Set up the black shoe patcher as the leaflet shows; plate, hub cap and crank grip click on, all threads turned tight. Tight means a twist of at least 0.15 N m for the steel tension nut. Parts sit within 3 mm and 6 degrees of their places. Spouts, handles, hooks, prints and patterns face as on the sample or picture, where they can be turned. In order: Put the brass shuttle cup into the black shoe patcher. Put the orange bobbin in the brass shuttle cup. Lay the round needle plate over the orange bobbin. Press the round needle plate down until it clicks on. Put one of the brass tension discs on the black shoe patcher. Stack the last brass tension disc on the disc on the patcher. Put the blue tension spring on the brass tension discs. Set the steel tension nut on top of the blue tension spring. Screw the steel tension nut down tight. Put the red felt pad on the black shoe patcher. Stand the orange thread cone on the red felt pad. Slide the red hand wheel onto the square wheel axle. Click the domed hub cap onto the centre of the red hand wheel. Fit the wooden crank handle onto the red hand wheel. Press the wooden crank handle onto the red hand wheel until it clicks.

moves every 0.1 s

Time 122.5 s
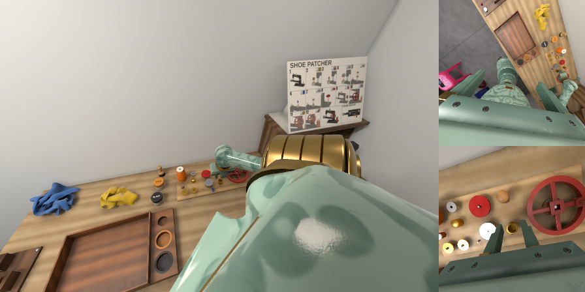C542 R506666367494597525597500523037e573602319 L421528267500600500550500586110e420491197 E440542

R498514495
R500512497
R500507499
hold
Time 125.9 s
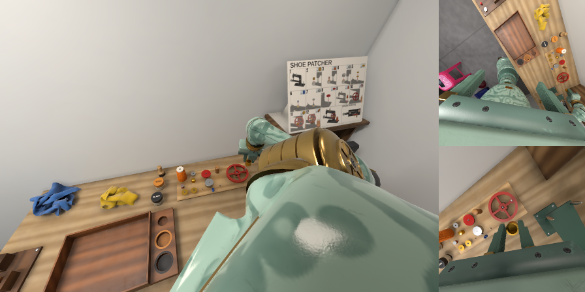C542 R540629364503597526599501485026e595587307 L421528267500600500550500586110e420491197 E440542

R553485496500517499500e517490468
R554489496500517499500e509500466
R555492496500518499500e502508466
R555496496500518499500e502505469
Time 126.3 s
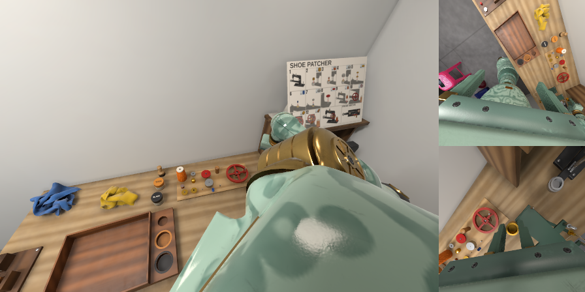C542 R564624362509597524592501460026e599588292 L421528267500600500550500586110e420491197 E440542

R555499495500517499500e503500473
R555501495500517499500e500502477
R555502496500518500500e493512481
R552508498500516500500e489516488
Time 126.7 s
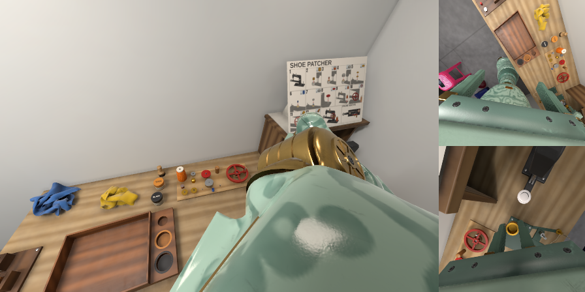C542 R587625361515597521578501438026e598590282 L421528267500600500550500586110e420491197 E440542

R548518503500513499500e488516495
R541527509500510499500e487516503
R530534513e486517508
R520533513500502499500e488514510
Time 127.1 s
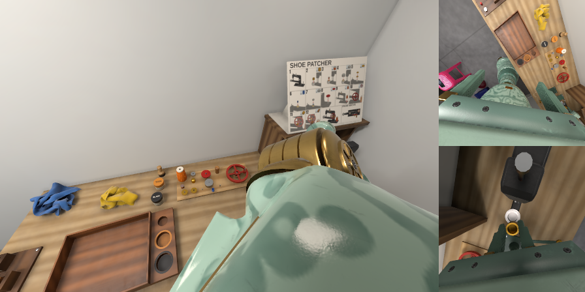C542 R603637365517597518571501429026e593597283 L421528267500600500550500586110e420491197 E440542

R512525511e491510508
R507514506
R503506502
hold
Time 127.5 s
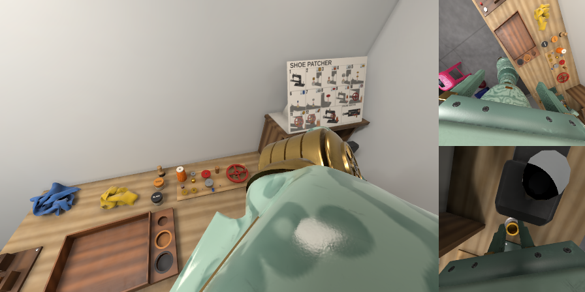C542 R606643367518597518570500429026e591599285 L421528267500600500550500586110e420491197 E440542

hold
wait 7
R499500500
R499503500
R499504500500499499500
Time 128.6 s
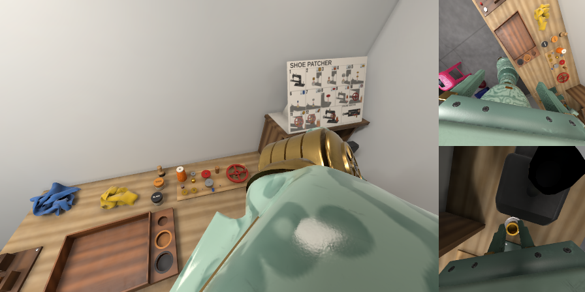C542 R605644367518597518570500429026e590600285 L421528267500600500550500586110e420491197 E440542

R498505499
R498505499
R499505499
R500505499
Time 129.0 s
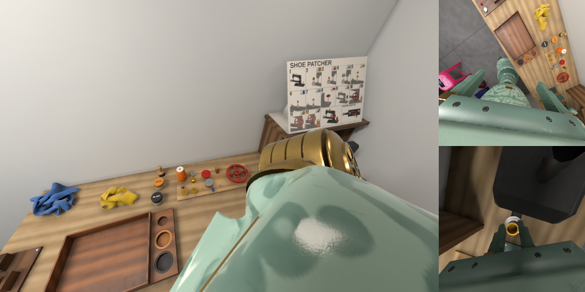C542 R605646367519596518571500429026e590601285 L421528267500600500550500586110e420491197 E440542

R500505500
R500504500
R500504500
R500505499
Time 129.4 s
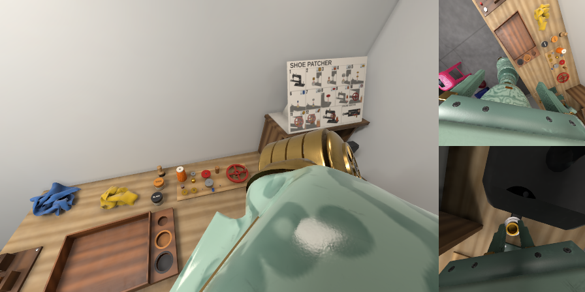C542 R605648367519597518571499429026e589601285 L421528267500600500550500586110e420491197 E440542

R500505500
R500504500
hold
hold
hold
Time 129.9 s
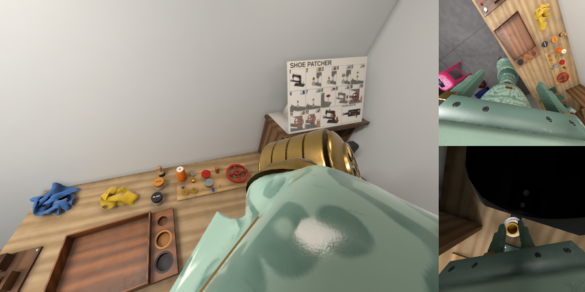C542 R605650367519596518571500429026e588602285 L421528267500600500550500586110e420491197 E440542

R500501500500500500511
hold
hold
hold
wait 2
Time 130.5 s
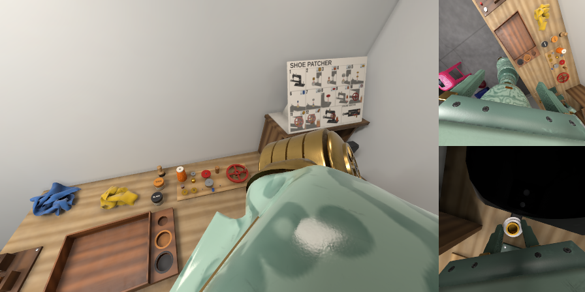C542 R605650367519596518571500429037e588602285 L421528267500600500550500586110e420491197 E440542

R500488499
R499474498
R493463493
R486457487
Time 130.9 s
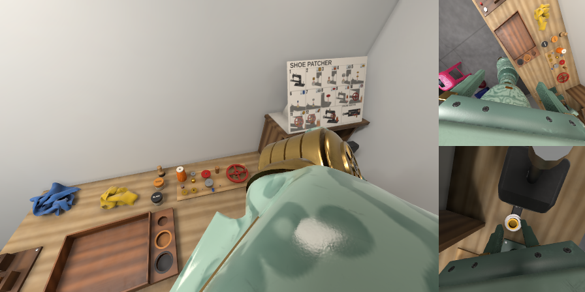C542 R603640366519596519571500429037e591599283 L421528267500600500550500586110e420491197 E440542

R479457484499499500500
R471461485499496500500e515481495
R461473490499492501500e511486500
R452486495499489501500e507491507
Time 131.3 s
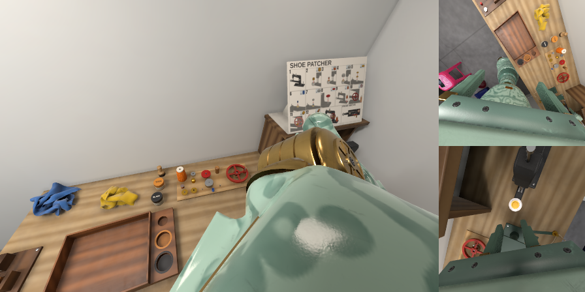C542 R593625360519596520574499433037e597592281 L421528267500600500550500586110e420491197 E440542

R447495498499487501500e503496512
R445499500500486501500
R445501500500486500500
R445501499499486500500e499498527
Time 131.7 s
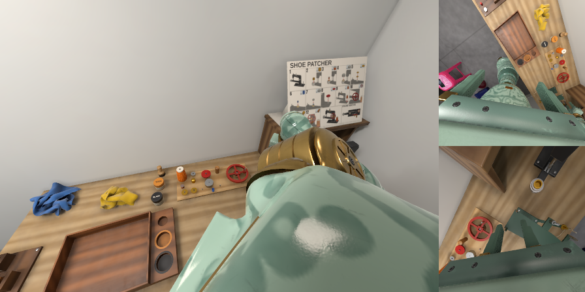C542 R567623359514596523587499450037e598590289 L421528267500600500550500586110e420491197 E440542

R445501500499486501500e495500531
R445502500500486502500e492500534
R445503500500486501500e490500537
R445504500500485501500e485500540
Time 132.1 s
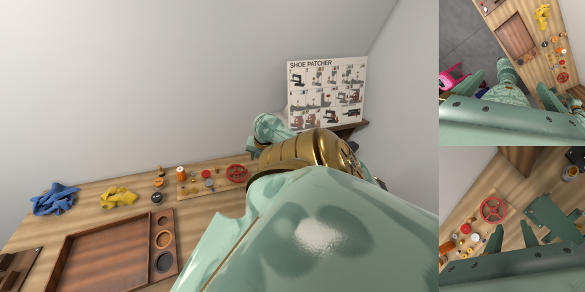C542 R543624359509596525595499470037e595589304 L421528267500600500550500586110e420491197 E440542

R445506500500485501500e481500540
R445508499500486501500e477500540
R445508499499486501500e473501540
R446510500499486501500
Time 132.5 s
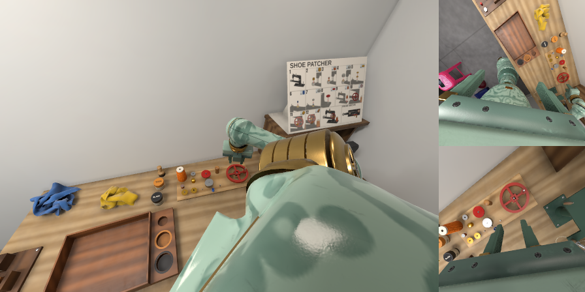C542 R520627359504597526600499491037e585589322 L421528267500600500550500586110e420491197 E440542

R446512500500486501500
R446512499500486502500e463508526
R447513499500486502500e459517516
R447515499500486502500e456522508
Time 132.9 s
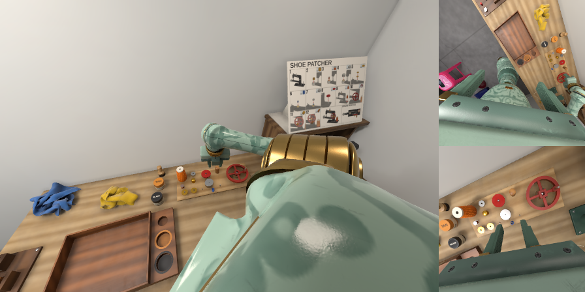C542 R497633359498597526599499511037e569592334 L421528267500600500550500586110e420491197 E440542

R446516498500486501500e454524503
R447516498500486501500e453524498
R447516499500486502500
R448517499500486502500
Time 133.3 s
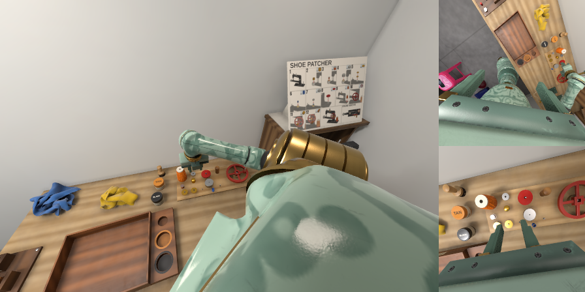C542 R474640359492597524595500531037e548602334 L421528267500600500550500586110e421491197 E440542

R452523498501487501500
R457530498501489501500
R469538499500492501500
R482542499500495501500
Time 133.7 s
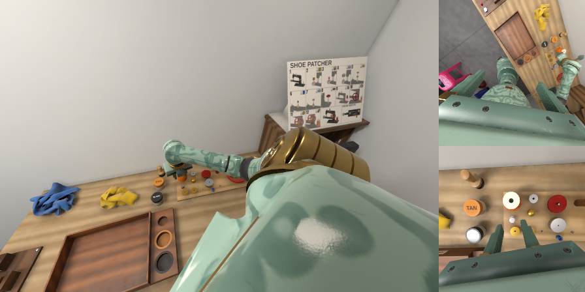C542 R457654359489597523589500546037e533607331 L421528267500600500550500586110e421491197 E440542

R493535499
R498523500
R499512500
hold
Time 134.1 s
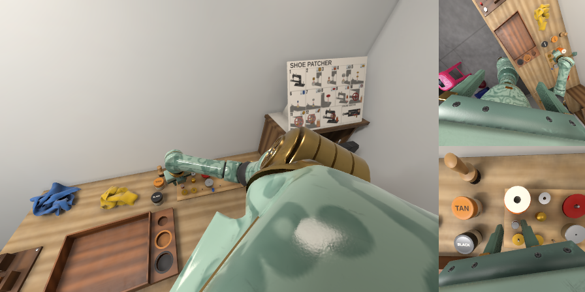C542 R455665359488597523588500548037e531609328 L421528267500600500550500586110e420491197 E440542

hold
hold
R501500500500500500492
hold
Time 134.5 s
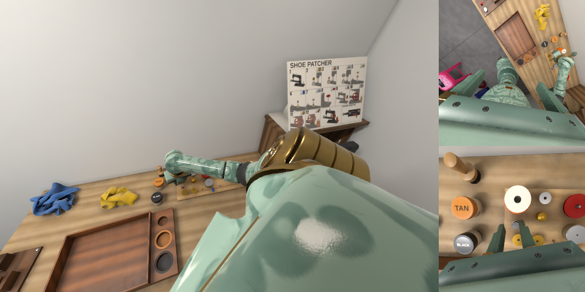C542 R455665359488597523588500548029e531609328 L421528267500600500550500586110e420491197 E440542

hold
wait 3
R502506501
R505513501
R504514500
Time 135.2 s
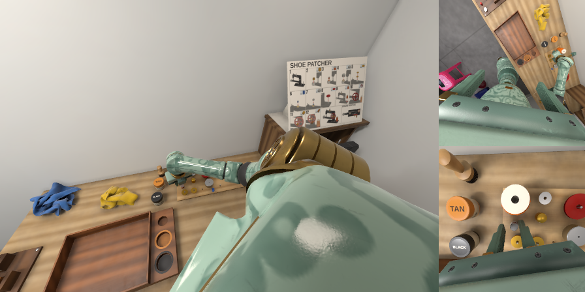C542 R456668359488597523588500548029e532609328 L421528267500600500550500586110e420491197 E440542

R502512500501500501500
R500507500
R500502500500500500500
hold
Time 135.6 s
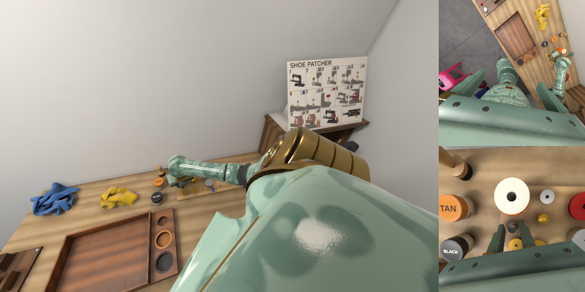C542 R456672359487596523588500548029e532610327 L421528267500600500550500586110e420491197 E440542

hold
R501499500500500500486
hold
hold
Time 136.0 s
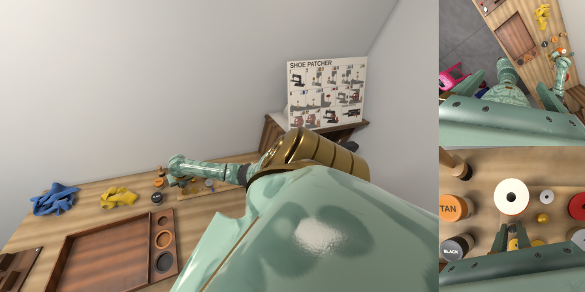C542 R456671359487597523588500548018e532609327 L421528267500600500550500586110e420491197 E440542

hold
R500499500500500500495
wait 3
R500488499
R500474499
R501462500
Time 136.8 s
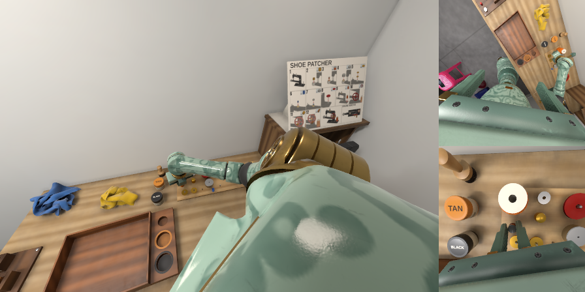C542 R456666359487596523588500548018e533609328 L421528267500600500550500586110e420491197 E440542

R503454500500501500500
R512452500500503500500
R523456500499506499500
R536466500499509499500
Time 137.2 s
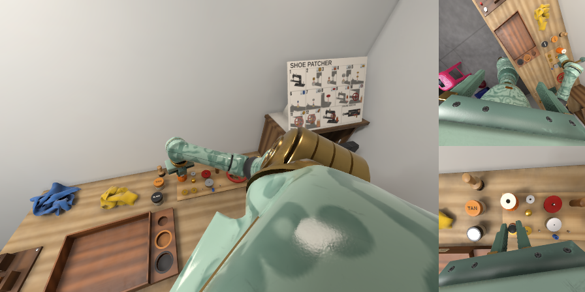C542 R461646359488596524590501543018e538605332 L421528267500600500550500586110e421491197 E440542

R546476501500512499500
R551482501500513499500
R552485500499513499500
R553486500499514499500
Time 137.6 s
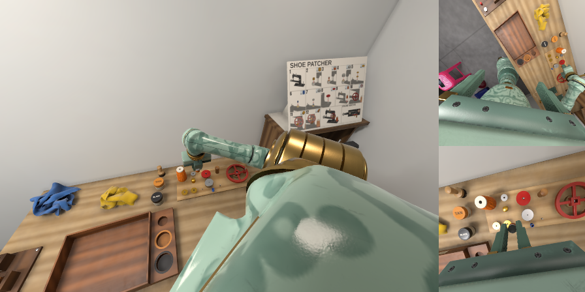C542 R482637359492596526596501526018e556599335 L421528267500600500550500586110e420491197 E440542

R553486500499514499500
R553486500500514499500e545478492
R553486500500514499500e542485482
R554488500500514499500e539490474
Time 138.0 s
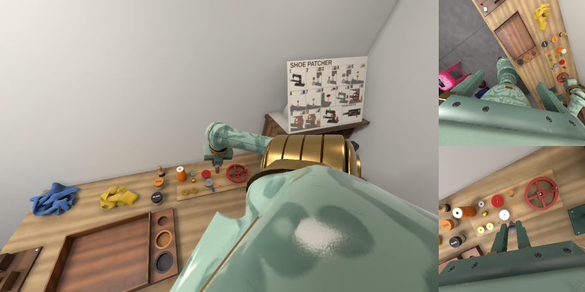C542 R505630359497596526600501506018e576589331 L421528267500600500550500586110e420491197 E440542

R554489501500515499500e536494468
R555491500500515499500e532496464
R555492500500514499500e528499460
R555494500500514499500e523500459
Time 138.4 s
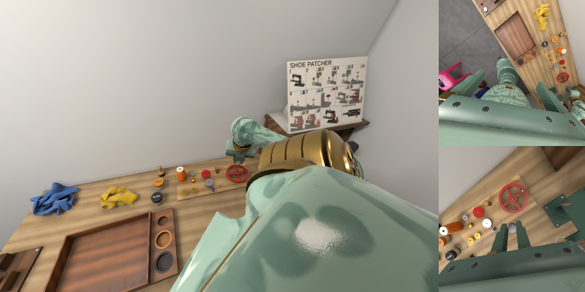C542 R528626359502597526599502485018e591588314 L421528267500600500550500586110e420491197 E440542

R556495500500515499500e519500458
R556496500500515499500e515500459
R555498500500515499500e511500462
R555500499500515499500e508501464
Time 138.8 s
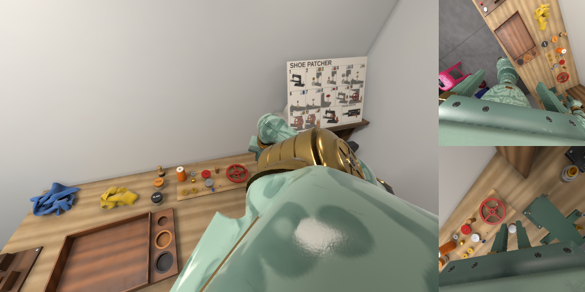C542 R551624359508597525593501464018e597589296 L421528267500600500550500586110e420491197 E440542

R556501499500514499500e505500467
R556501499500514499500e502501471
R556501499500515499500e501501475
R555502499500515500500e500501480
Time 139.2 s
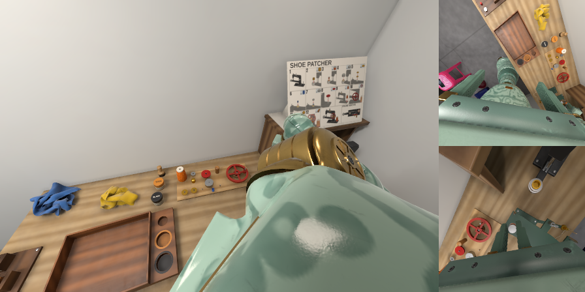C542 R575624359513597522583501445018e599589284 L421528267500600500550500586110e420491197 E440542

R554503500500514500500e498503485
R552511503500512499500
R547521508500510499500
R536531513500506499500
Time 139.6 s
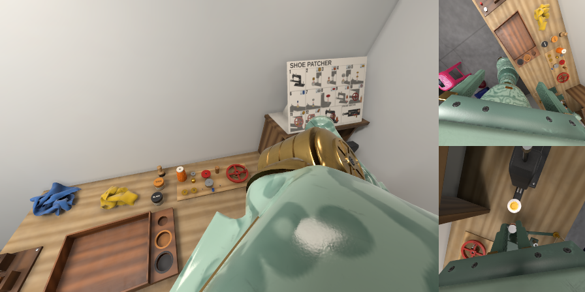C542 R597629361517597519572501431018e597592280 L421528267500600500550500586110e420491197 E440542

R525535515
R516529513501501499500
R510520508
R505511504
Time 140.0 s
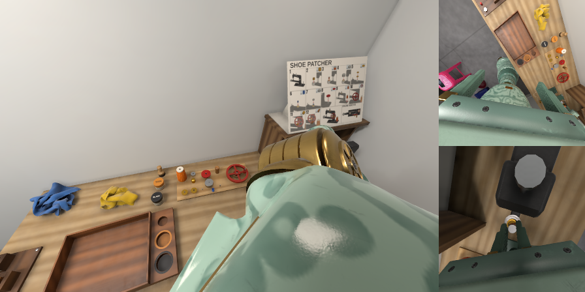C542 R605641366518597519571501429018e592597284 L421528267500600500550500586110e420491197 E440542

hold
hold
hold
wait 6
R499501500
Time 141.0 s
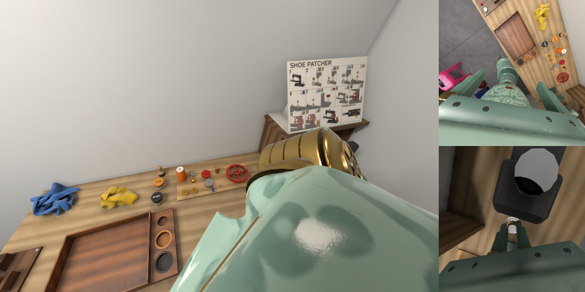C542 R606642367518597519571501429018e592598284 L421528267500600500550500586110e420491197 E440542

R498503500499500500500
R498504500499500499500
R498504501
R498504500
